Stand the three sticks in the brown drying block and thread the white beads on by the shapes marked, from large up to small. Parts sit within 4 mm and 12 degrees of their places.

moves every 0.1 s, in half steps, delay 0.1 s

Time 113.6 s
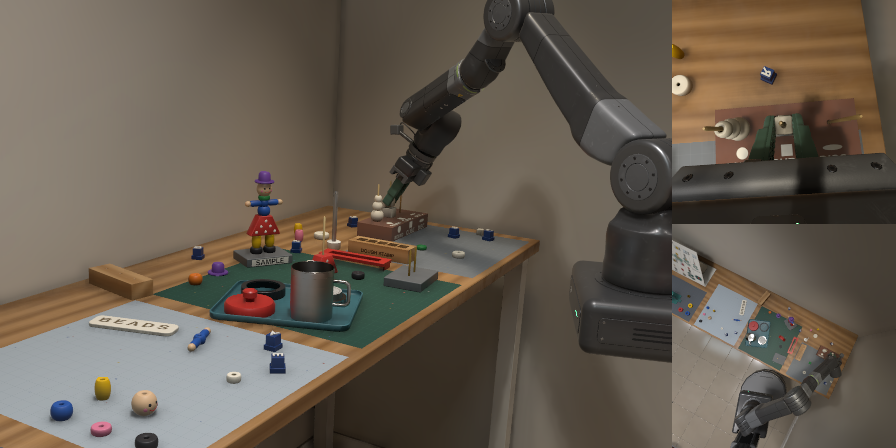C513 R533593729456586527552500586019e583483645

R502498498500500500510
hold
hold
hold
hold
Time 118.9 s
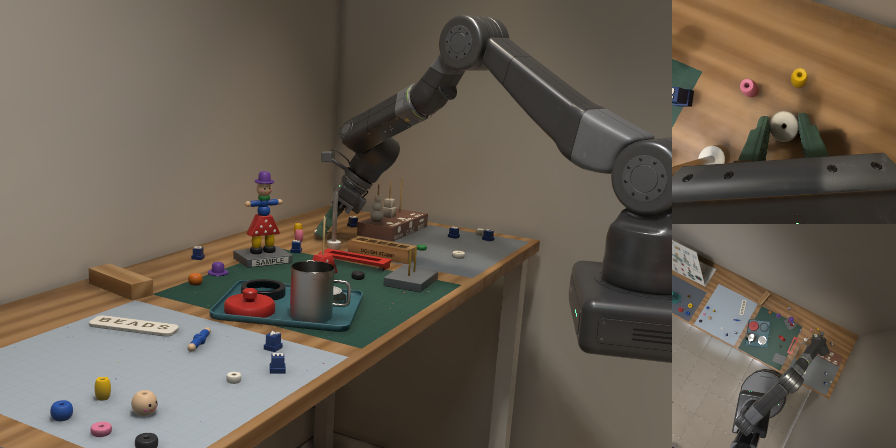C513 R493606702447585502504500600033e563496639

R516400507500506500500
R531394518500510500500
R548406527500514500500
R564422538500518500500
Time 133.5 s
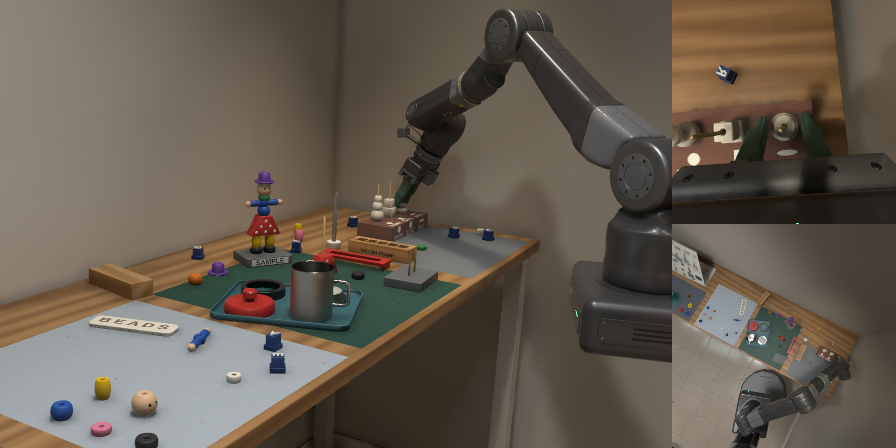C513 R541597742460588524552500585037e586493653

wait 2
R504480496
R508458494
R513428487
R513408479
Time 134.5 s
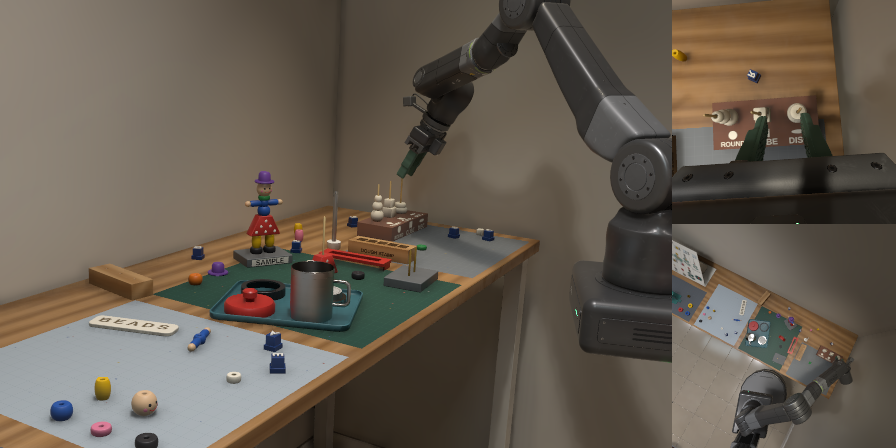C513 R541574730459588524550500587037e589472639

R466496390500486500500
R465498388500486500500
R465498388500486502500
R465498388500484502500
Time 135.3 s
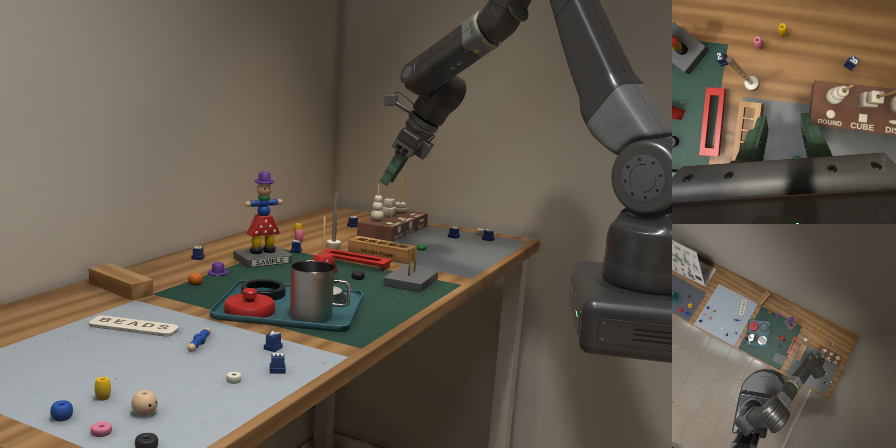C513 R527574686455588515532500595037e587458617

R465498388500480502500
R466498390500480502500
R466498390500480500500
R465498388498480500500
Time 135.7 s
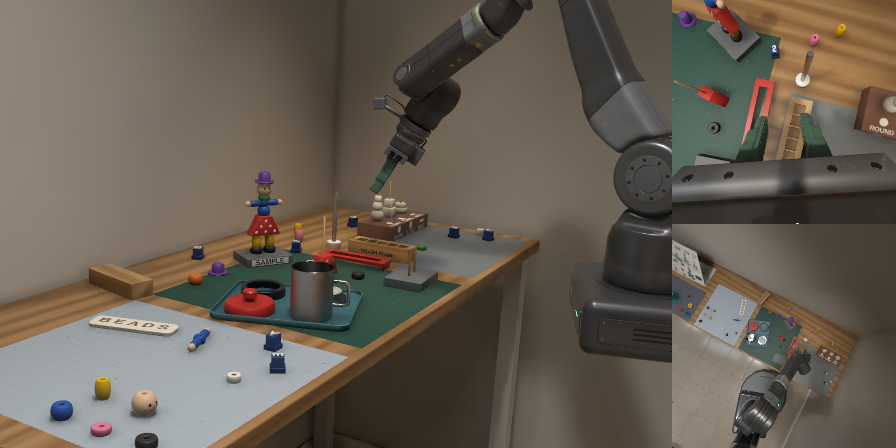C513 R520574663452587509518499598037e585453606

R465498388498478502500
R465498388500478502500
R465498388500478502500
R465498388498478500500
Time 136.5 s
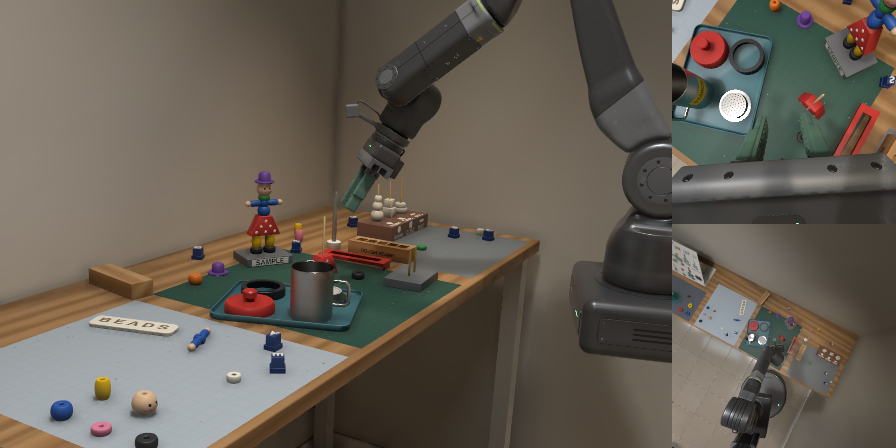C513 R504574612451587492483499599037e581449584

R466498390498476500500
R466498390498478500500
R467498388498478502500
R468498390500476502500
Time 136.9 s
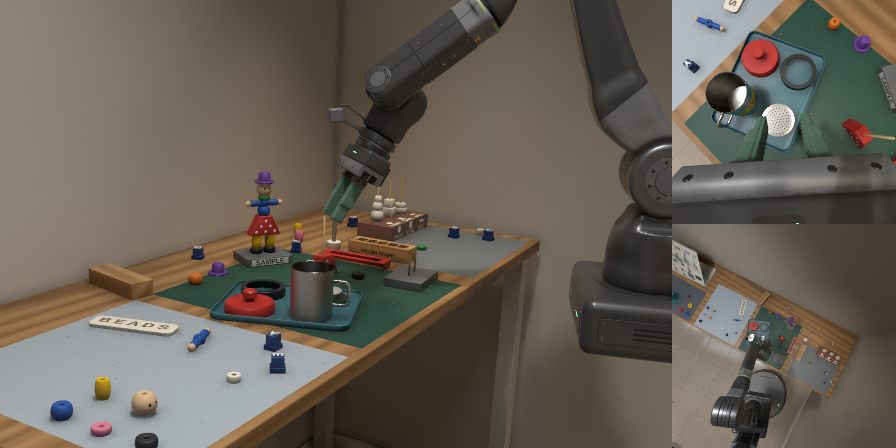C513 R496574588453587483467500594037e578450575

R468498390500476502500
R468498390498478502500
R468496390498480502500
R470498392498480500500
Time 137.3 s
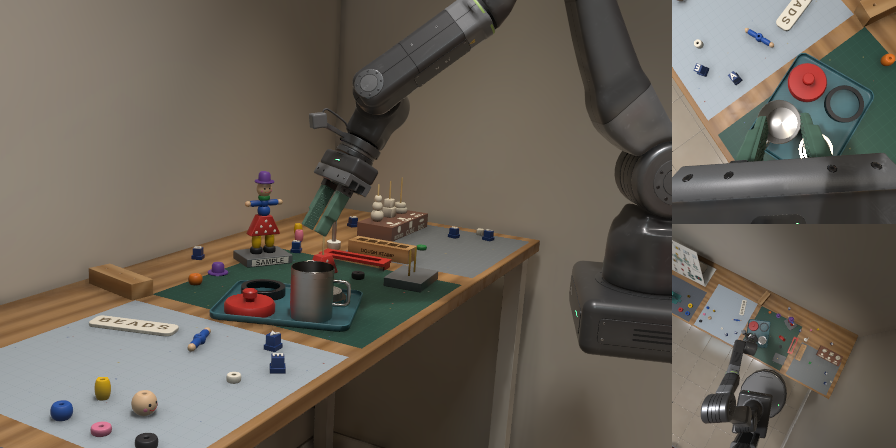C513 R490574567455586477453500588037e575451568

R470498392498480500500
R468498392500480502500
R468498390500482502500
R468498390498482502500
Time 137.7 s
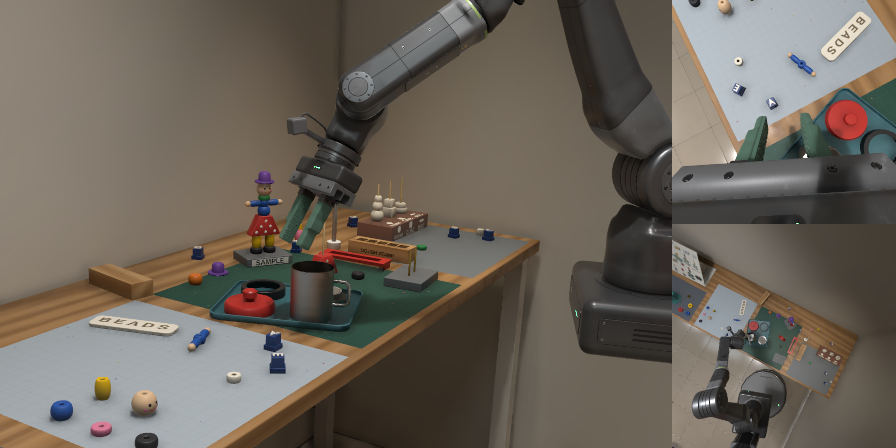C513 R482574540460586470439500579037e569456555

R468506394498482500500
R468516398498484500500
R468538406498486502500
R471558418498488502500
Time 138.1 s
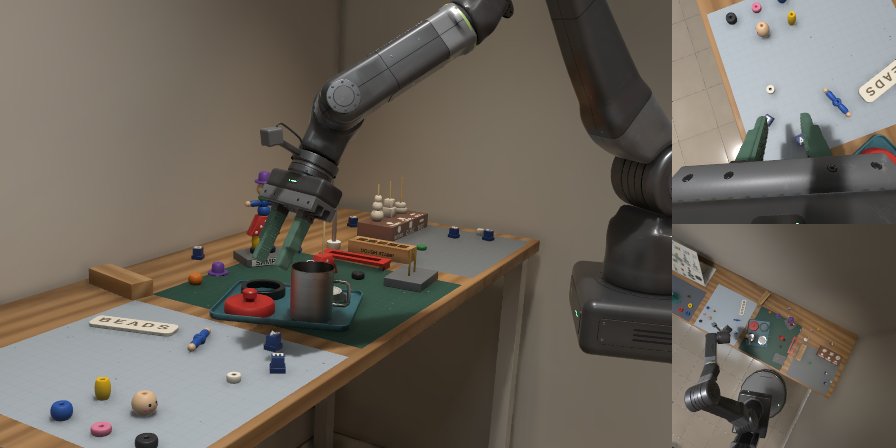C513 R475575520463586465431500572037e564461548

R476574439
R482576459500496500500
R491560478
R496538492
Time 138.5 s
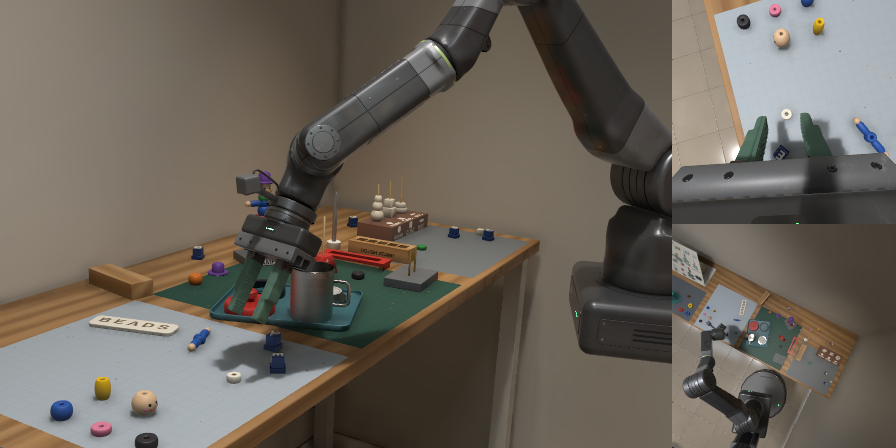C513 R470590505465586463427500568037e554473538

R500516500498500502500
hold
R502498502
hold
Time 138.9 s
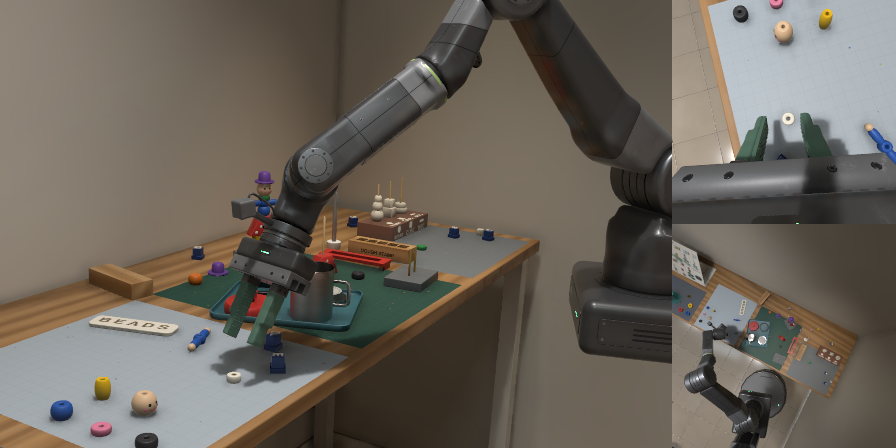C513 R469596504465586462426500568037e551476537

hold
hold
R502498504
R502498506
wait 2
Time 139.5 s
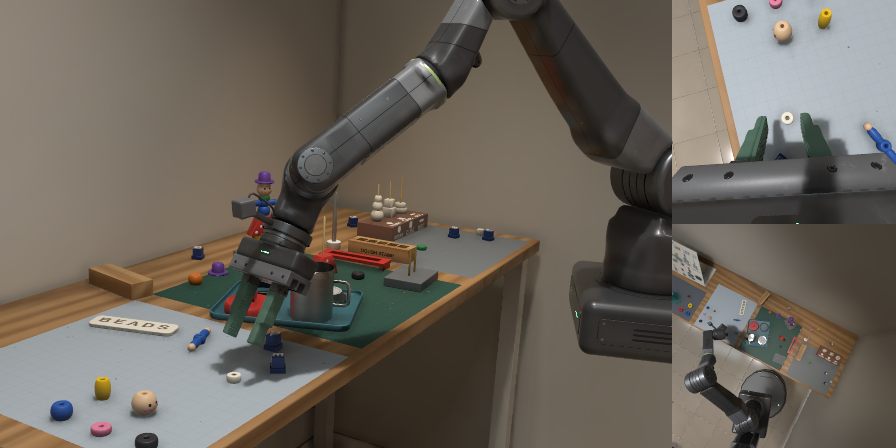C513 R469596505465586462426500567037e551476537

hold
R500510498
R494524496
R490542493
R488552493
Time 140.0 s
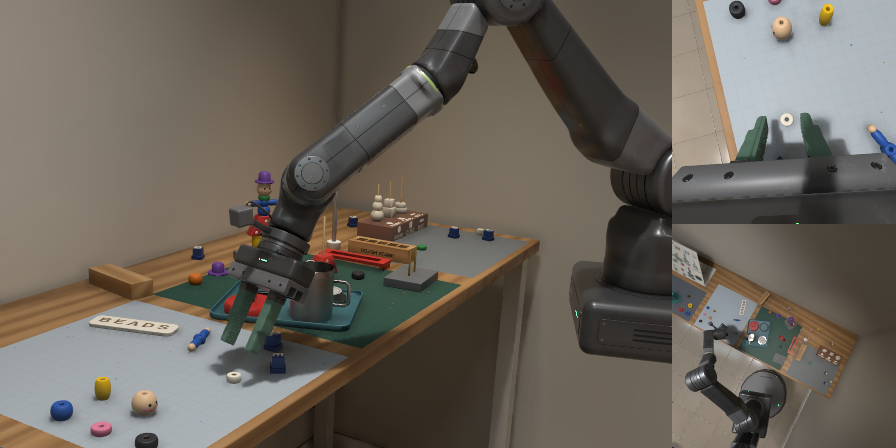C513 R468600504465586462426500567037e550478536

R492544494
R498528498
R500512500
hold
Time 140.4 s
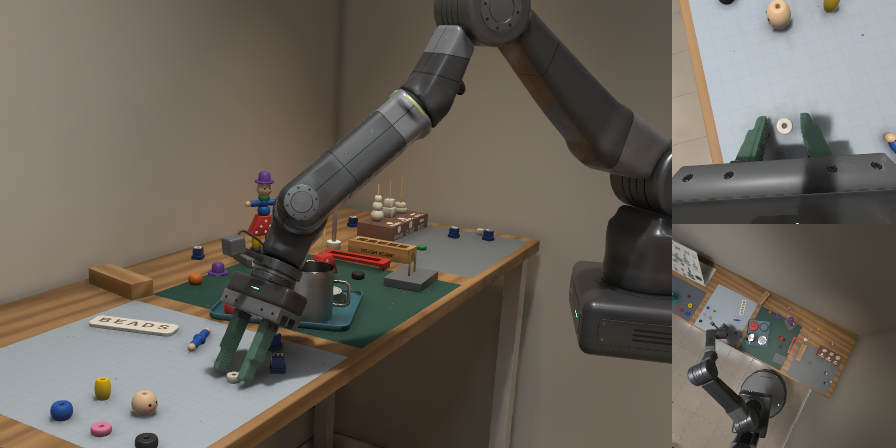C513 R466609503465586462426500567037e545486534

hold
hold
R502498502500500500479
hold
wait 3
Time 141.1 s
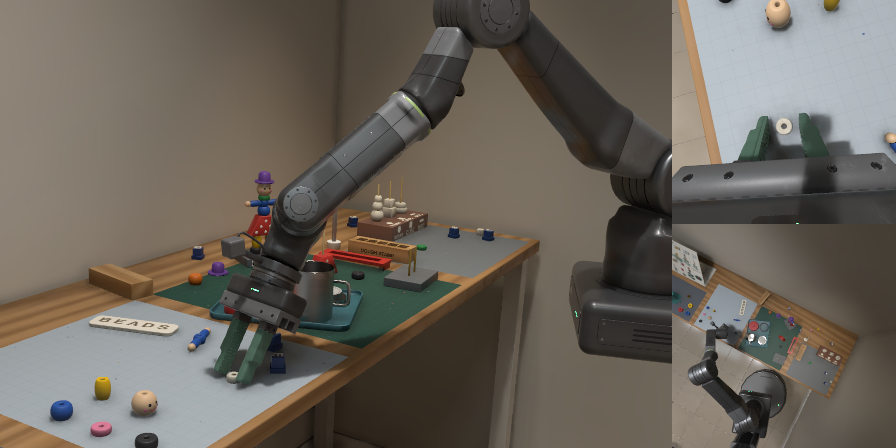C513 R466609503465586462426500567023e545486534

R502496502500500500496
hold
hold
hold
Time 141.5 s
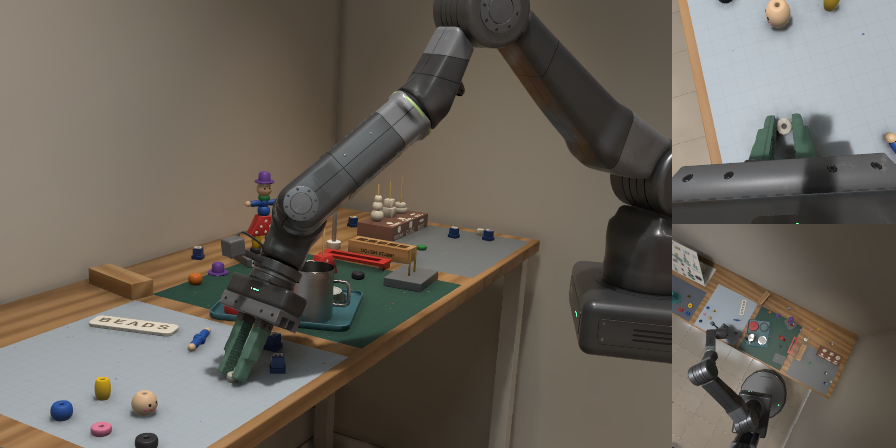C513 R466608503465586462426500567018e545485534

hold
R502482500
R502460502
R504428506
R507406512
R509396525500502500500
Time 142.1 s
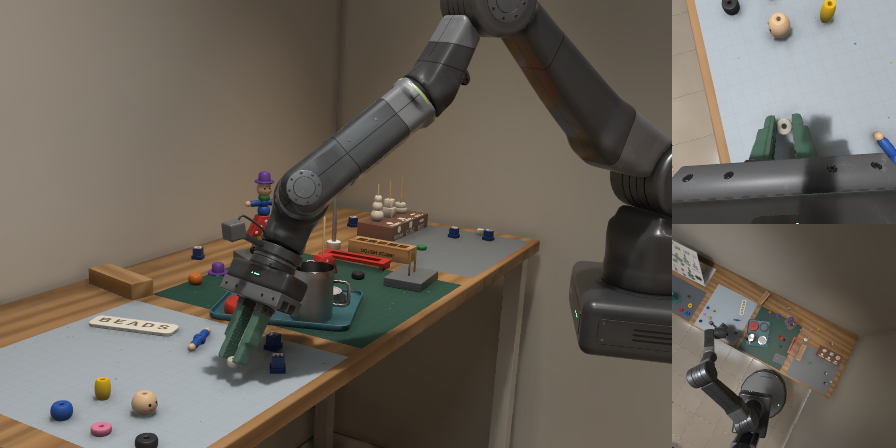C513 R466601503465586462426500567018e548480536

R514400541500506500500
R522414563500508500500
R529430578500510500500
R534452594500512500500
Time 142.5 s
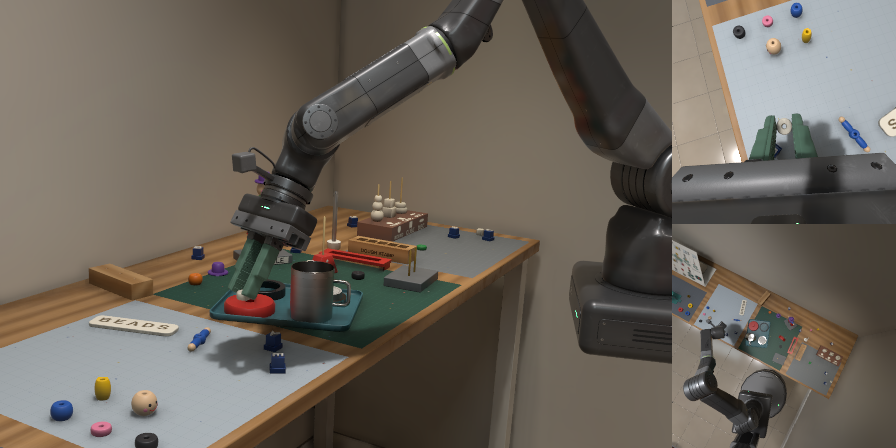C513 R469580512464586463429500570018e559467543

R536470602500514500500
R538486606500514500500
R538494606500516500500
R538498606502518500500
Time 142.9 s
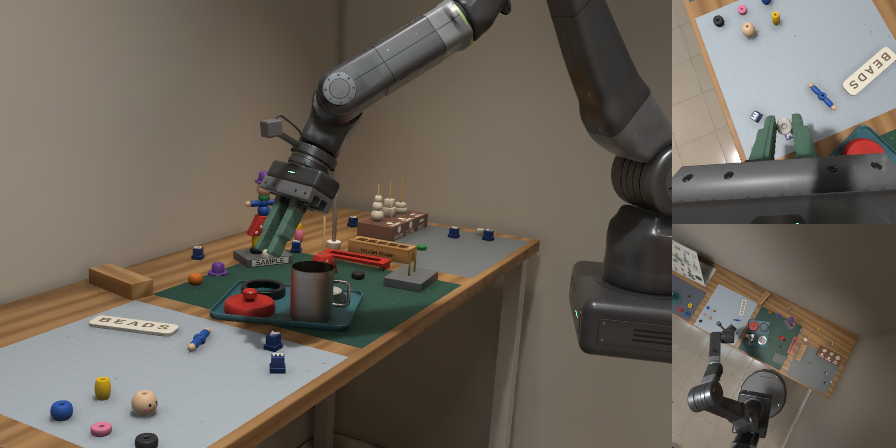C513 R476573533460585467436500577018e567458554

R538500608502518500500
R538500608500518500500
R536498608500518500500
R538498608500520498500
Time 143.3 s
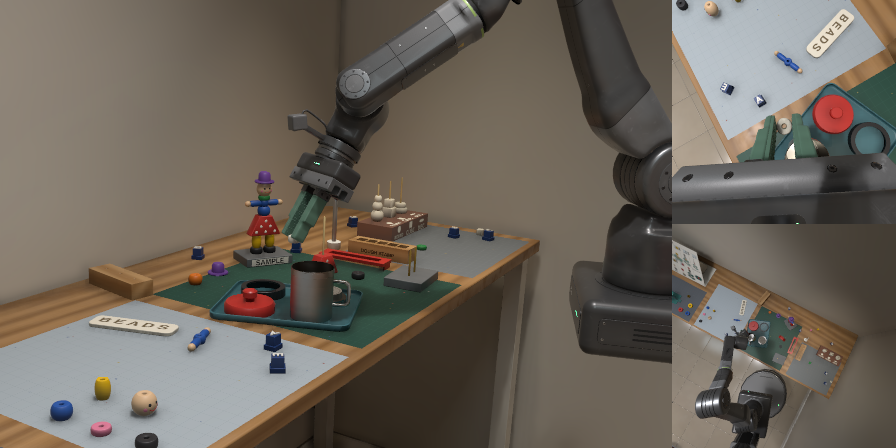C513 R483573556456585472447500585018e572453564

R538498608500520498500
R538500608502520500500
R538500606502522500500
R538498606500522500500
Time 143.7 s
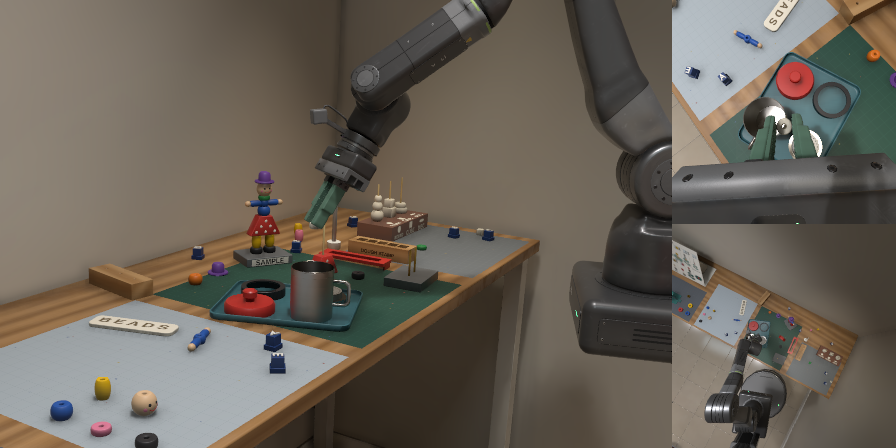C513 R491573579453586479460500591018e576451573

R538498608500522500500
R538500608502522500500
R540500606502524500500
R540498606502524500500
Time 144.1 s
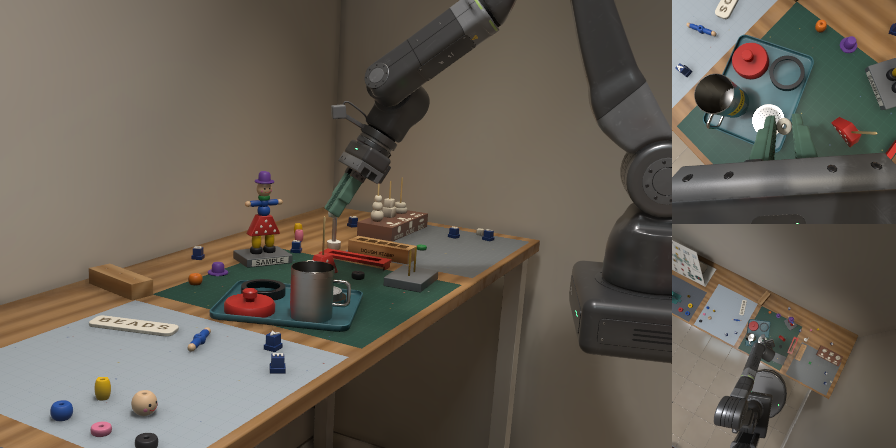C513 R500573605450586488477500597018e581449584

R538498608500522500500
R538498608500522500500
R538500608500522500500
R538500606502522500500
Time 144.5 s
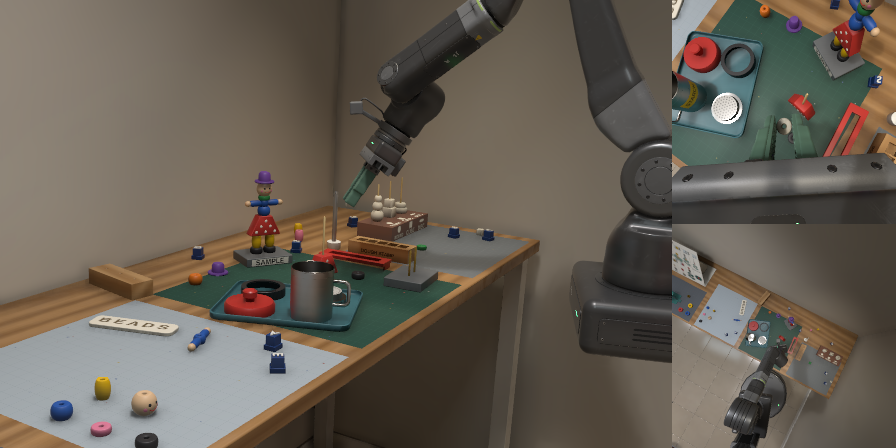C513 R507573626448585495492501600018e583450591

R538500606502522500500
R540498606502522500500
R540498606500522500500
R540498606500520500500
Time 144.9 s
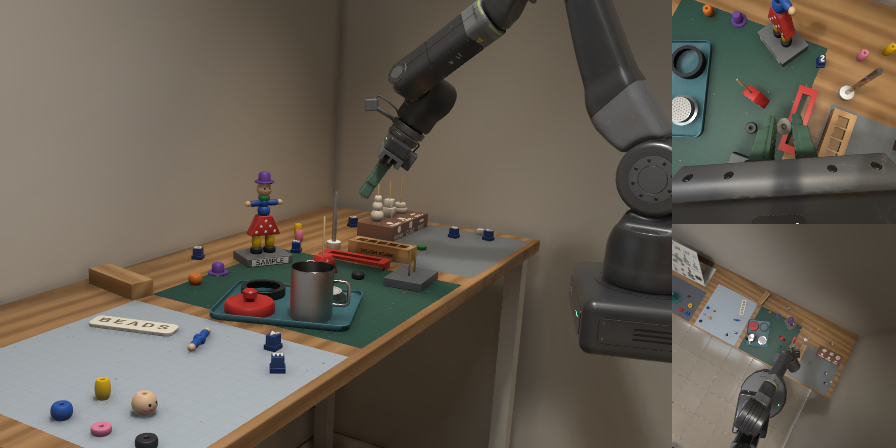C513 R516573652448585505510500599018e586452603

R538500606502520500500
R538498606502520500500
R540498604500518500500
R540498604500516500500
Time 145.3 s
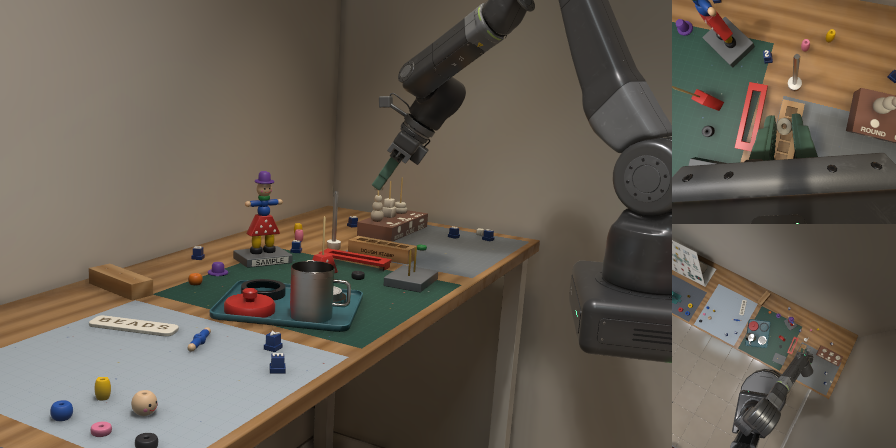C513 R523573673449585512523500597018e587455611

R540498604502516500500
R538498604502516500500
R540498604502516500500
R540498604500516500500
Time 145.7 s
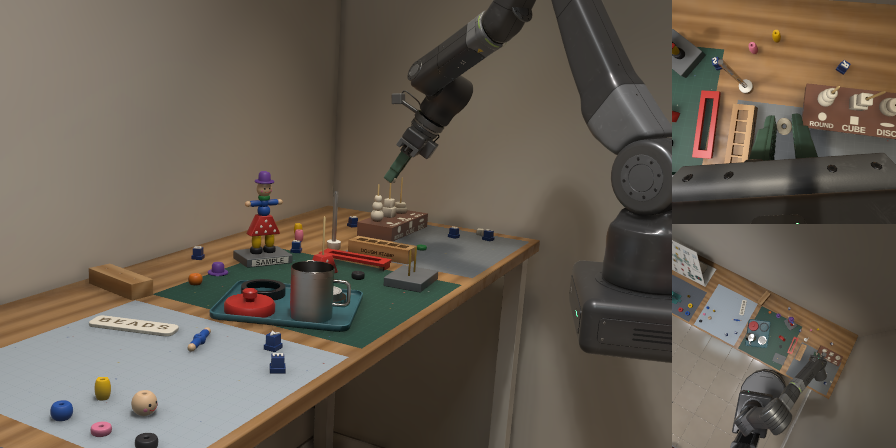C513 R532573699451586518535500593018e589461625

R540498604500516500500
R538498604502514500500
R538498602502512500500
R538504596502512500500
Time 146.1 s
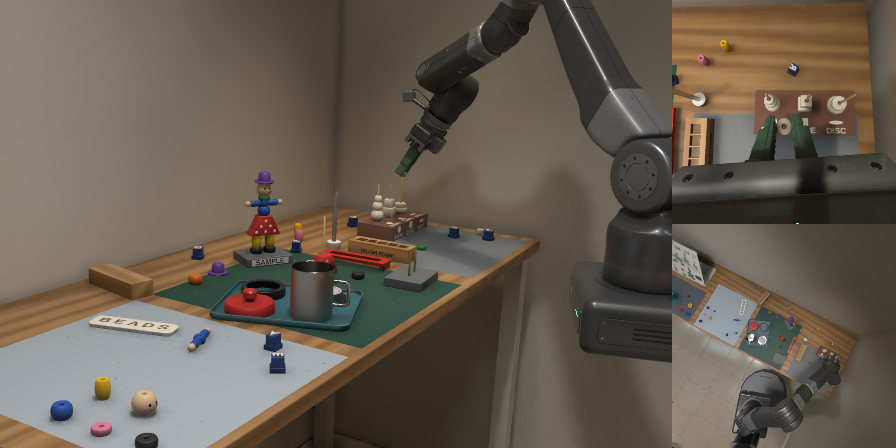C513 R539573719454586523544500590018e591467634

R533508584502510500500
R524508561500508500500
R514504537
R509502516
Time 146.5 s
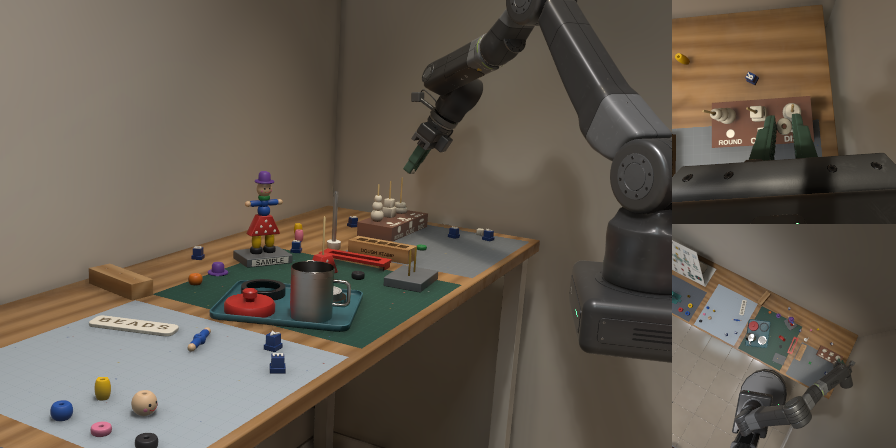C513 R546575738456586526551501586018e593477645

R504498504502500500500
hold
R500498496
R500498496
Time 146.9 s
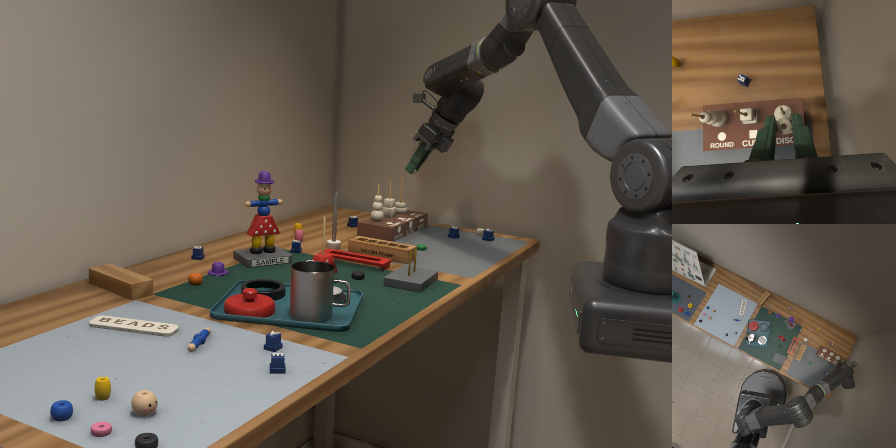C513 R547575740456586527551500586018e593478645

hold
R500496496
R500498494
R500498494
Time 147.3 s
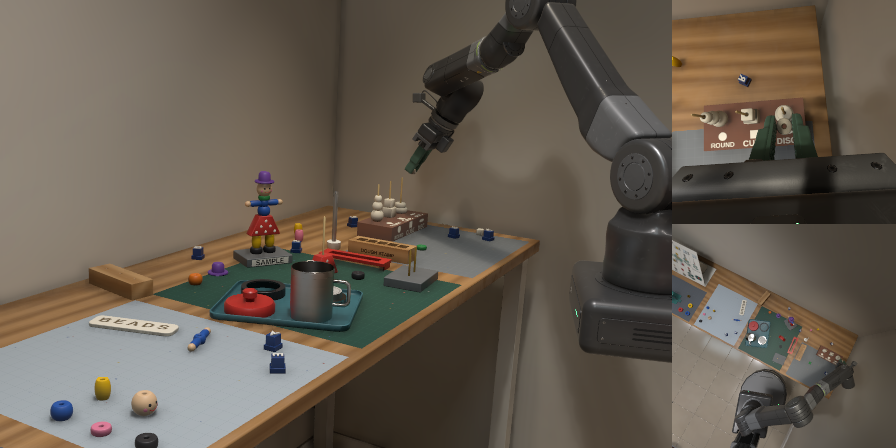C513 R546575739456586527551500586018e593477645

hold
hold
R490498505
R481500511
R477506511
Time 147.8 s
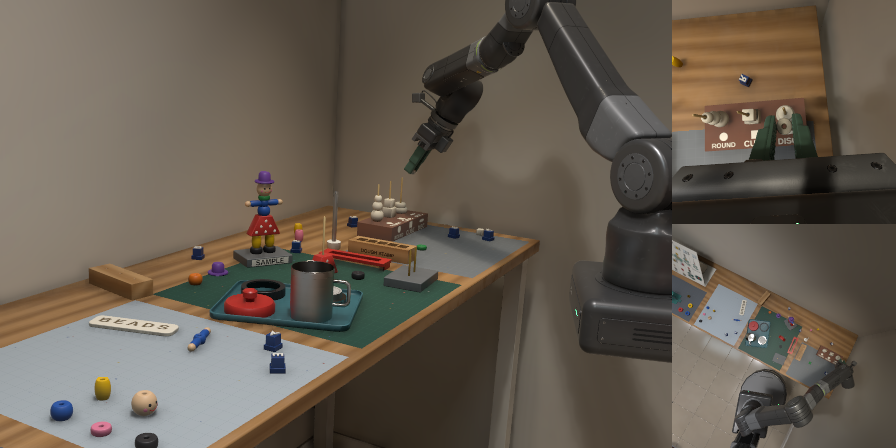C513 R545575740456586526551500586018e591479646

R481506511
R488506507
R496508500
R500510498
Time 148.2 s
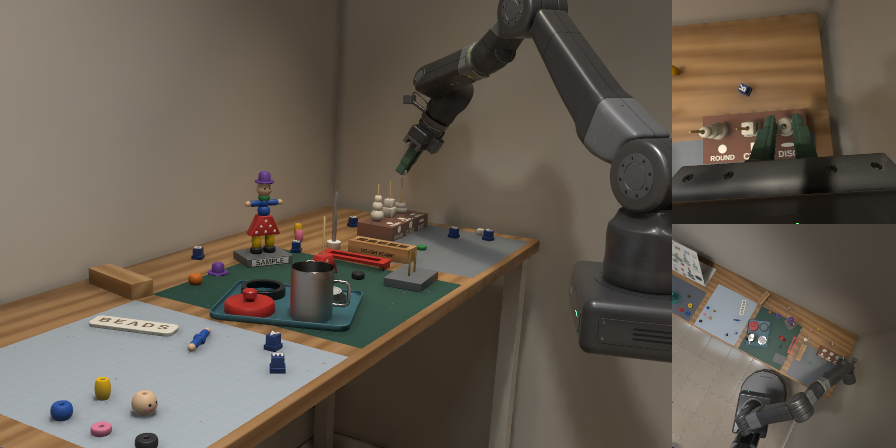C513 R541577742456586526551500586018e589482647

R502514498
R502522498
R502532498
R502548496
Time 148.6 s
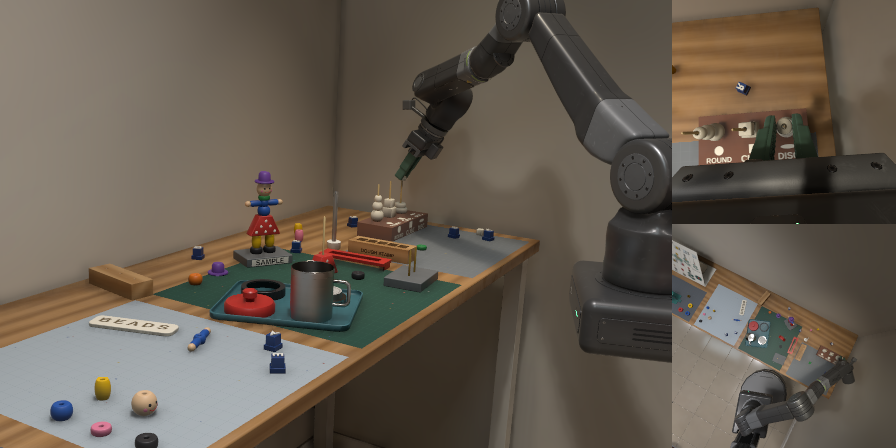C513 R541581742456586527551500586018e589483648

R502560498
R502550498
R502532498
R502512498
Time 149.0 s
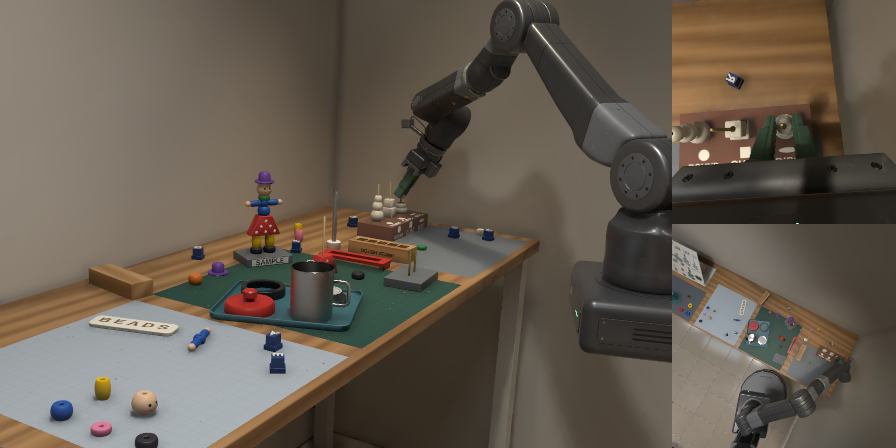C513 R541592742456586526551500586018e588489652

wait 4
R502498498500500500511
hold
hold
hold
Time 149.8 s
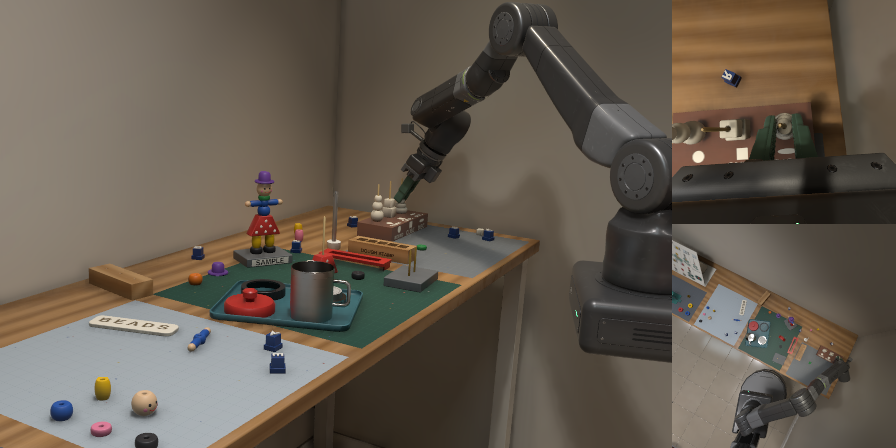C513 R541594742456586526551500586018e587490652

hold
hold
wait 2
R506484494
R511468489
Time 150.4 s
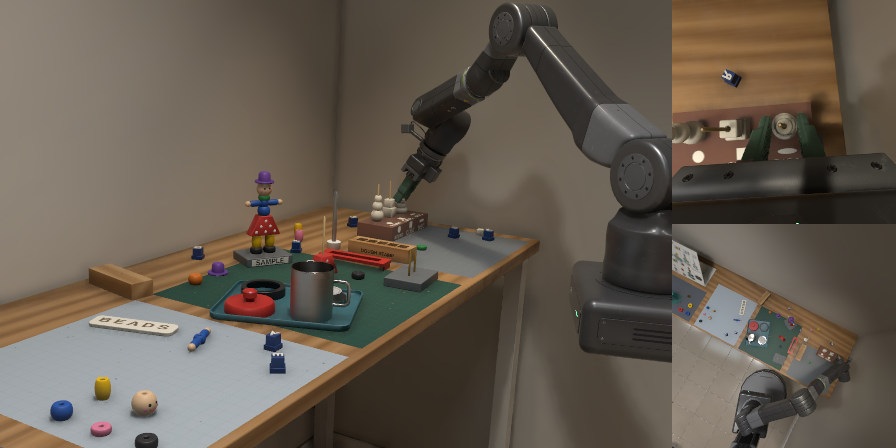C513 R541593742456586526551500586029e588489652

R523442485
R533426480500500500506
R551422473500504502500
R564432466502508502500
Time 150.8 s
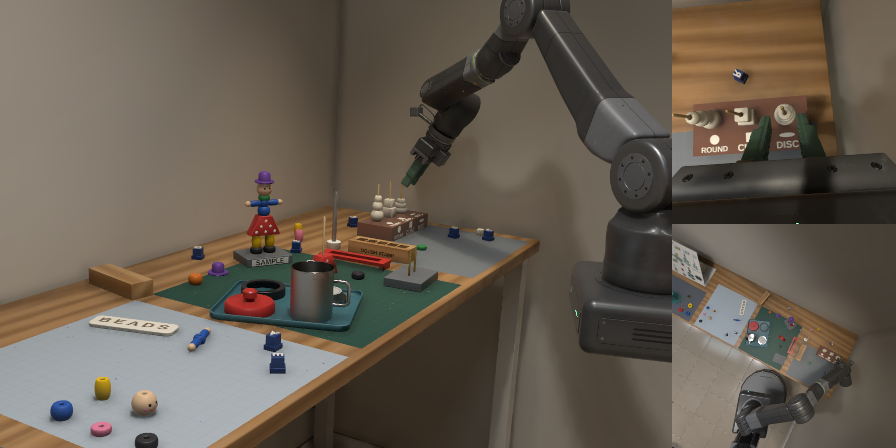C513 R547581739456586527552500586029e591481648

R578456463502514504500
R588478461502520504500
R594492461504524506500
R596498460504526506500
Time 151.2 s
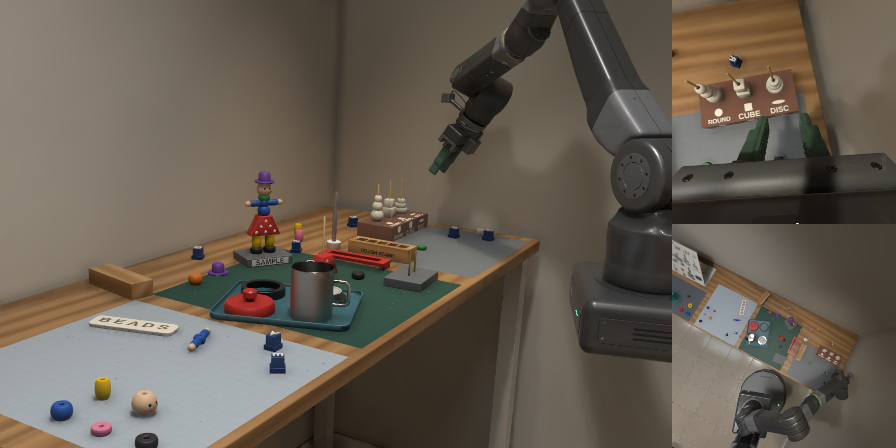C513 R566573730457583535563500577035e603465637

R596508462504528506500
R590520467506528506500
R579544473506526504500
R563566482506524504500
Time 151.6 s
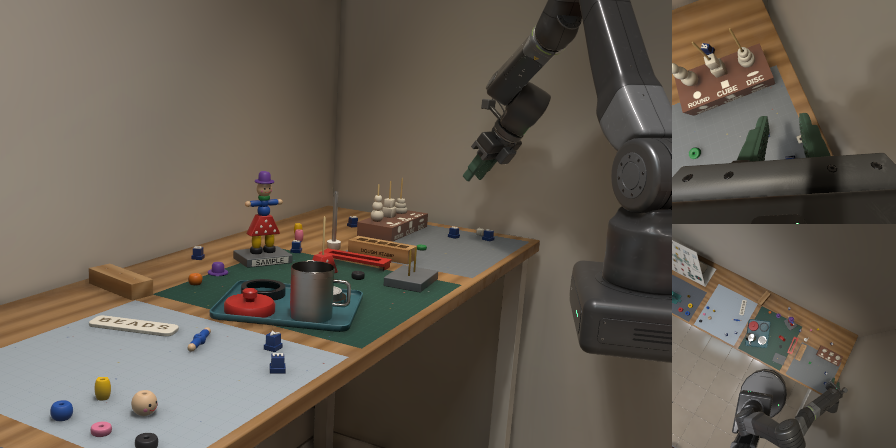C513 R586578723462580547578500563035e611461634

R538578494504518502500
R518576501502510502500
R504556504502506502500
R500534504
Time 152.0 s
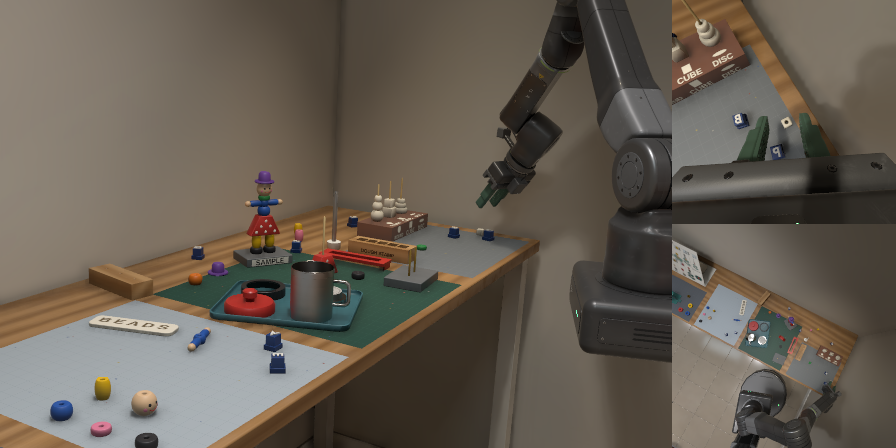C513 R591594723465578552584500555035e612468643

R498514500
hold
hold
R496510502
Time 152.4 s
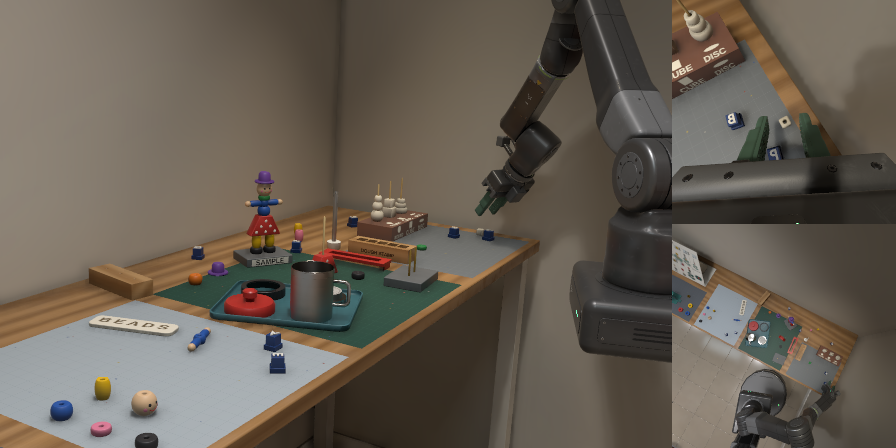C513 R591596724465578553584500555035e612469644

R494524506
R492542508500502500500
R493550510
R494544506
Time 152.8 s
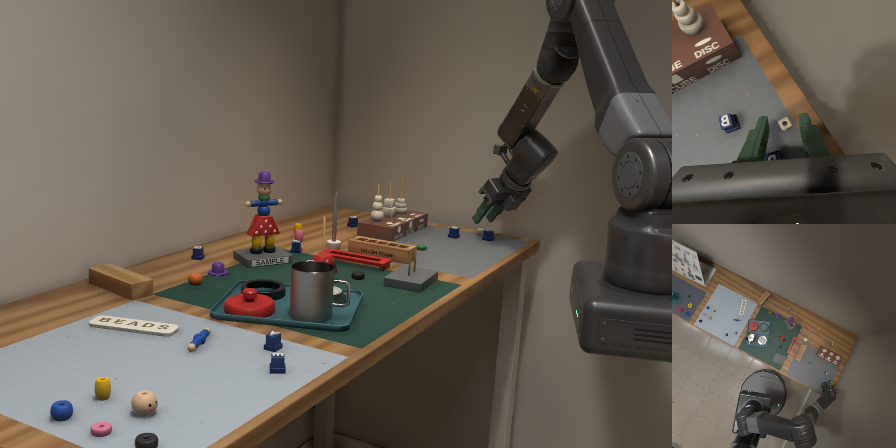C513 R590602725466578553584500554035e611473648

R498528502
R500512498
R500502498
hold
